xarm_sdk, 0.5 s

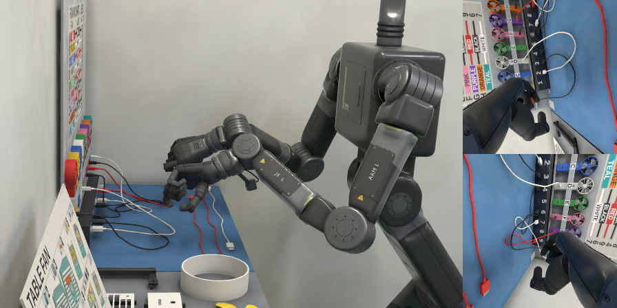R 482 -263 104, 34 -69 -64, 90 44 0, 14, tips 17 27 106, 17 67 108, 7 43 75, -9 40 66, -21 39 60. L 511 105 107, 55 53 -65, -70 71 0, 11, tips 17 -28 106, 17 -66 108, 6 -44 74, -10 -40 66, -21 -39 59. Base. Camera 610 1598 601, -15 -96 -23, -99 14 6
right.set_servo_cartesian([482.4, -262.9, 104.2, -179.9, 50.3, 116.0])
right.set_gripper_position(122)
right.move_thumb(16.8, 26.6, 106.2)
right.move_index(17.2, 67.5, 107.6)
right.move_middle(6.6, 43.4, 74.5)
right.move_ring(-9.5, 40.1, 65.9)
right.move_little(-21.5, 39.0, 59.9)
left.set_servo_cartesian([511.0, 104.8, 106.8, -179.8, 49.8, -135.4])
left.set_gripper_position(101)
left.move_thumb(17.2, -28.3, 106.3)
left.move_index(17.3, -65.9, 107.9)
left.move_middle(6.3, -43.6, 74.1)
left.move_ring(-9.9, -40.0, 65.7)
left.move_little(-21.5, -39.4, 59.4)
base.move(0.0, 0.0, 0.0)

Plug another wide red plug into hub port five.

right.set_servo_cartesian([445.3, -296.2, 90.7, -179.7, 50.5, 101.1])
right.set_gripper_position(125)
right.move_thumb(16.8, 26.7, 106.2)
right.move_index(17.3, 67.7, 108.4)
right.move_middle(6.6, 43.4, 74.6)
right.move_ring(-9.5, 40.2, 65.9)
right.move_little(-21.3, 39.0, 60.0)
left.set_servo_cartesian([464.9, 146.5, 94.7, -180.6, 50.0, -113.8])
left.move_thumb(16.9, -27.7, 106.9)
left.move_index(16.9, -65.6, 107.8)
left.move_middle(6.3, -43.7, 74.2)
left.move_ring(-10.0, -39.9, 66.2)
left.move_little(-21.4, -39.0, 60.2)
base.move(0.1, 0.0, 0.0)
